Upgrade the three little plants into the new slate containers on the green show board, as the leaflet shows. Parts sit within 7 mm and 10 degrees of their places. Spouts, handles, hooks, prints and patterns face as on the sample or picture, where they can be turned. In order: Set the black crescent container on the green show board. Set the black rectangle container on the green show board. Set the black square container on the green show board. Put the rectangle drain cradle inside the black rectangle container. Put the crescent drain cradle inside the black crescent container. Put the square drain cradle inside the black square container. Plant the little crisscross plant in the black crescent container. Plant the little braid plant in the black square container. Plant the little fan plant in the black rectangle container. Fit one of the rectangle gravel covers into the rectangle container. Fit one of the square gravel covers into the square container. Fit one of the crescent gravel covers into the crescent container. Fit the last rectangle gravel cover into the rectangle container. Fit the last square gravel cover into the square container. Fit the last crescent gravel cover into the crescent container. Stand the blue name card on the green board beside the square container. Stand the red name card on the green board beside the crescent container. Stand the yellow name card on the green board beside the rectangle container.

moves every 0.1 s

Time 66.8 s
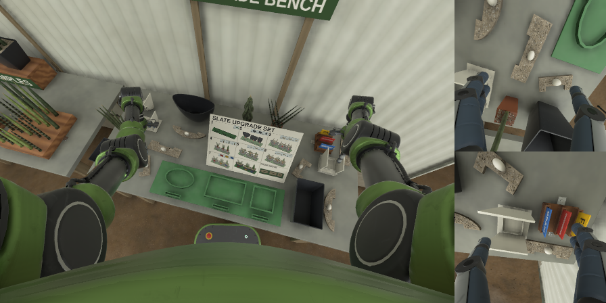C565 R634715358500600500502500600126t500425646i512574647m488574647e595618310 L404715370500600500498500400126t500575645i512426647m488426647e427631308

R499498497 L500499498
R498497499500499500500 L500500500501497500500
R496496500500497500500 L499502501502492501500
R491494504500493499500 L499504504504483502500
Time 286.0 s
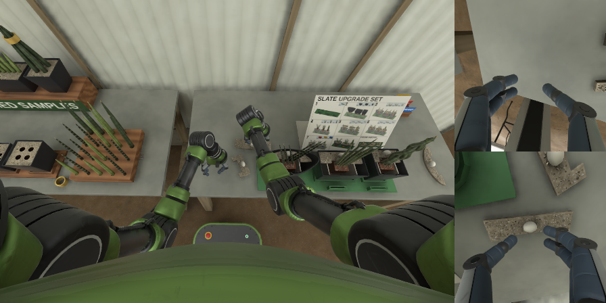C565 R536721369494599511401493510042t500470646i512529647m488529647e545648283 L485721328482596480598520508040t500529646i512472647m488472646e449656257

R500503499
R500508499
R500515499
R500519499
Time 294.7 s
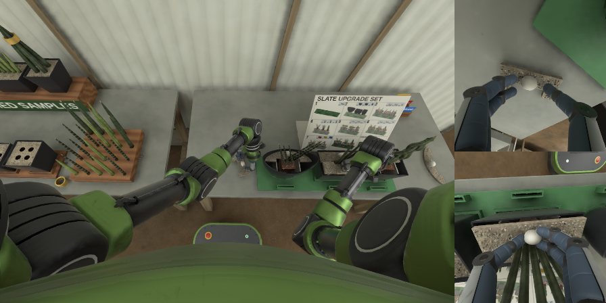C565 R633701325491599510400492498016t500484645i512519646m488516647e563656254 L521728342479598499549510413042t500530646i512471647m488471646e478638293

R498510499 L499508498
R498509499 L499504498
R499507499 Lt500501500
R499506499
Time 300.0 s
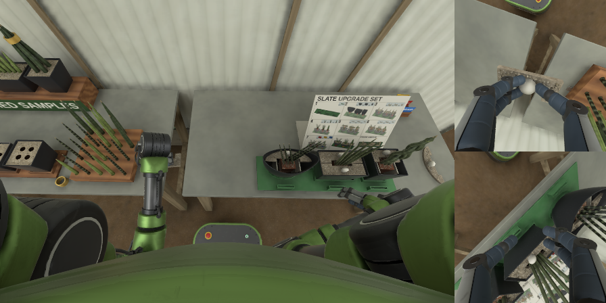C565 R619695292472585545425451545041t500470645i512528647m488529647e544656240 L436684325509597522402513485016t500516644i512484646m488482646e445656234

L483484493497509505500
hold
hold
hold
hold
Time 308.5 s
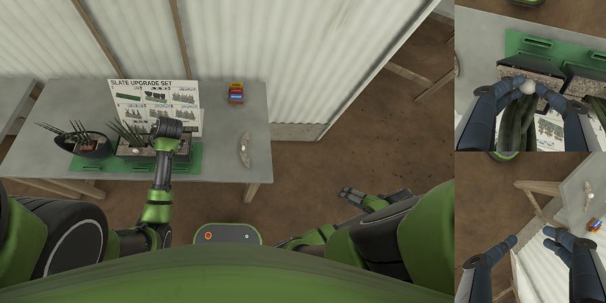C565 R619695291472585545425451545041t500470645i512528647m488529647e544656240 L441696346509598520401511493016t500516644i512484646m488482646e446657252

L500511500
L500509499
L500508498
L500506498i500509497m500512495
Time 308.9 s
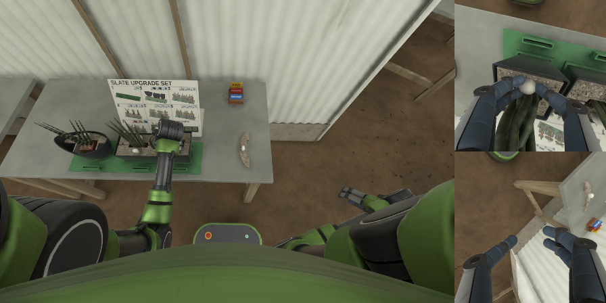C565 R619695291472585545425451545041t500470645i512528647m488529647e544656240 L441699346509598520401511493016t500516644i512484646m488482646e446657252

L500505498
hold
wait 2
Lt500492497i500506498m500509497
L499498499t500497499i500502499m500503499
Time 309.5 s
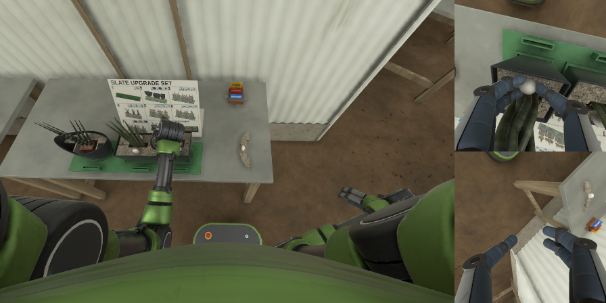C565 R619695291472585545425451545041t500470645i512528647m488529647e544656240 L441700346509598520401511493016t500516644i512484646m488482646e446657251

L499496498t500501500i500499500m500499500
L500492496t500502500i500498500m500498500
L500485493t500503500i500497500m500497500
L503477491500501500500t500504500i500496500m500496500
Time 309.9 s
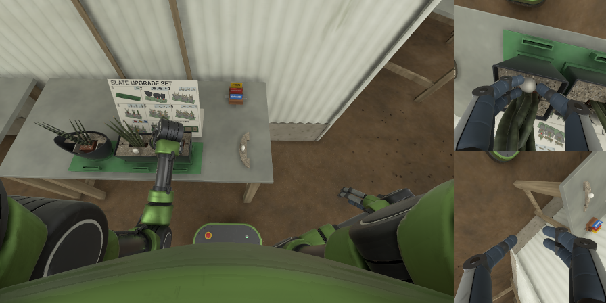C565 R619695291472585545425451545041t500470645i512528647m488529647e544656240 L441698345509598520401511493021t500519645i512482646m488480646e446657250

L516474490500507501500t500511500i500490500m500491500
L534475490500515501500i500491500m500493500
L552484493499523502500i500493500
L564494498499530502500
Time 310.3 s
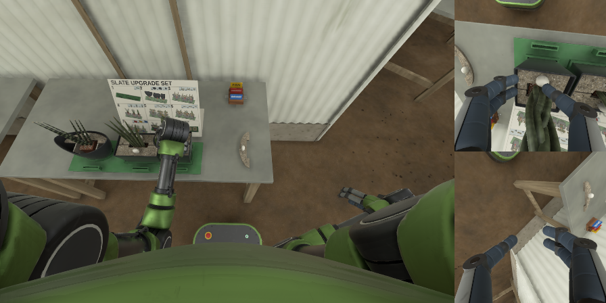C565 R619695291472585545425451545041t500470645i512528647m488529647e544656240 L450690342511598518401509507039t500529645i512473646m488472646e446657249

L570505505498534502500t500502500i500498500
L571512511498536502500
L569518517498537501500
L566522521498537501500
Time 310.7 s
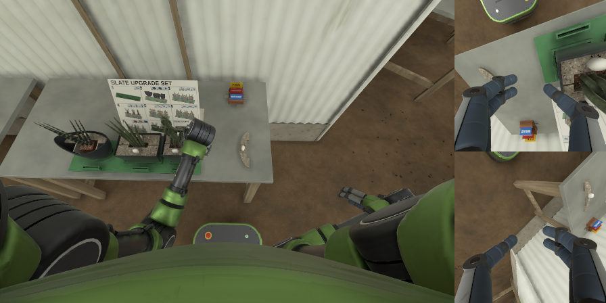C565 R619695291472585545425451545041t500470645i512528647m488529647e544656240 L471692345513598512409507541042t500530645i512471646m488471646e448656254

L564524525498537501500
L563525527498537501500
L562527528499538501500
L561528528499538501500
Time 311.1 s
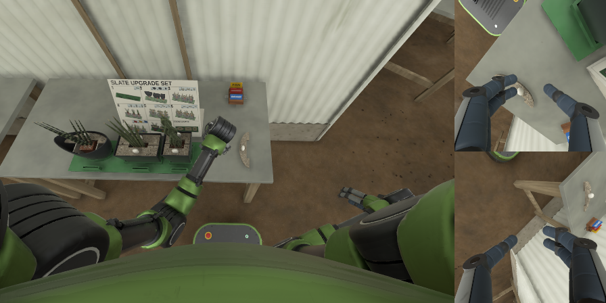C565 R619695291472585545425451545041t500470645i512528647m488529647e543656240 L496702354514599501439507579042t500530645i512471646m488471646e455655265

L559530528500537501500
L557532527500536500500
L549532523500532500500
L540531518501527499500
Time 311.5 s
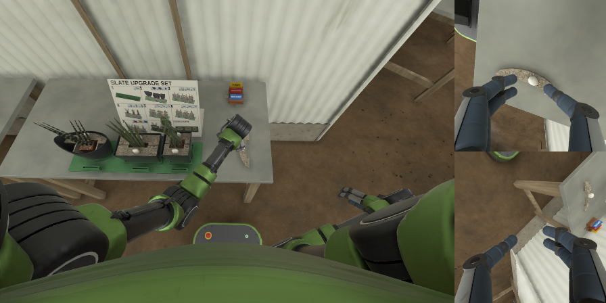C565 R619695291472585545425451545041t500470645i512528647m488529647e543656240 L513711362512599495472508596042t500530645i512471646m488471646e465650277

L524525511501517499500
L511519505
L502511501
hold
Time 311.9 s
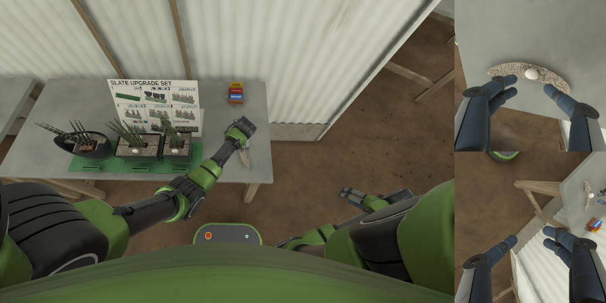C565 R619695291472585545425451545041t500470645i512528647m488529647e543656240 L521720365511599494492507599042t500530645i512471646m488471646e468647281

hold
hold
hold
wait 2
L498499499
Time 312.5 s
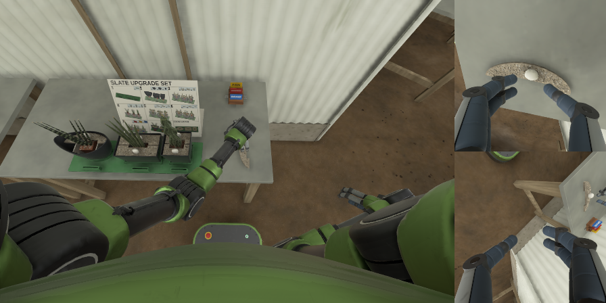C565 R619695291472585545425451545041t500470645i512528647m488529647e543656240 L521720365511599494491507599042t500530645i512471646m488471646e468647281

hold
hold
hold
L499504500
L499508500
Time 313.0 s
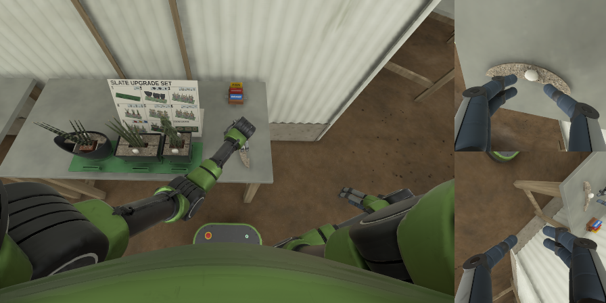C565 R619695291472585545425451545041t500470645i512528647m488529647e543656240 L521721365511599494491507599042t500530645i512471646m488471646e468647281

L499515500
L498519500
L499520500
L499517500
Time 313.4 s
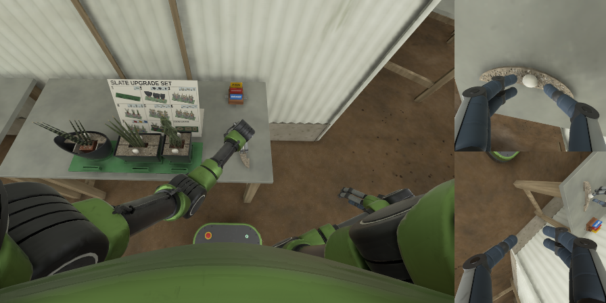C565 R619695291472585545425451545041t500470645i512528647m488529647e543656240 L521727366511599494491507599042t500530645i512471646m488471646e469646283

L499512499
L499509499
hold
hold
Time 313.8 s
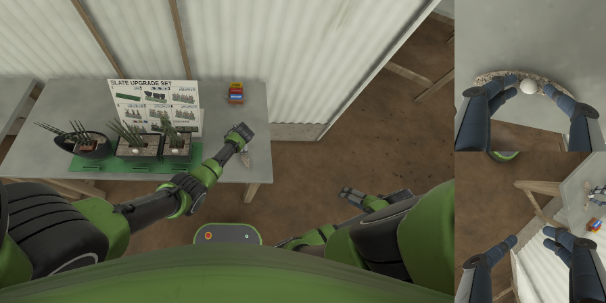C565 R619695291472585545425451545041t500470645i512528647m488529647e543656240 L521730366511599494491507599042t500530645i512471646m488471646e470646284

Lt500500501
Lt500501501
hold
Lt500501501
Lt500496500i500505500m500504500
hold
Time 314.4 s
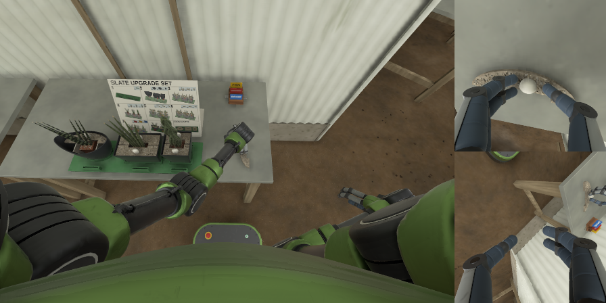C565 R619695291472585545425451545041t500470645i512528647m488529647e543656240 L521730366511599495491506599038t500528645i512473646m488473646e470646284

Lt500496500m500504500
Lt500496500i500505500m500504500
Lt500496500m500504500
Lt500496500i500504500m500504500
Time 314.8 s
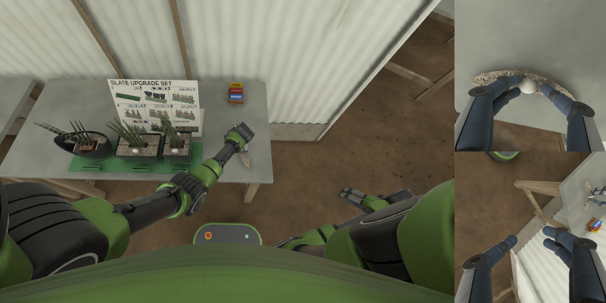C565 R619695291472585545425451545041t500470645i512528647m488529647e543656240 L521730366511599494491506599030t500525645i512478646m488478646e470646284

Lt500496500i500504500m500504500
Lt500496500i500505500m500504500
Lt500496500i500499500m500504500
Lt500496500i500499500m500504500
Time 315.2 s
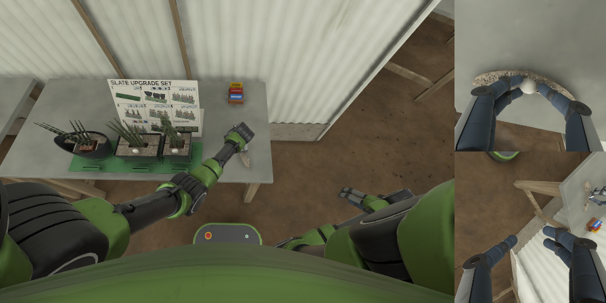C565 R619695291472585545425451545041t500470645i512528647m488529647e543656240 L521730366511599494491507599023t500521645i512480647m488482646e470646284

Lt500496501m500504501
Lt500496500m500499500
Lt500495500
Lt500499500i500501500m500502500
Lt500495498i500505498m500507498
Lt500490496i500510497m500512497
Lt500487494i500512496m500513495
